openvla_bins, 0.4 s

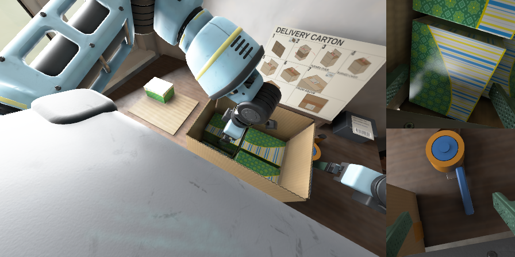R 404 131 356, 26 11 96, 86 44 -28, 110. L 130 3 486, -8 28 96, -49 82 -28, 110. Base. Head 31 57. Camera 573, 0 -54 -84

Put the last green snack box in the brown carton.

128 128 128 128 128 128 255 131 109 73 121 126 131 255 128 128 128 128 128
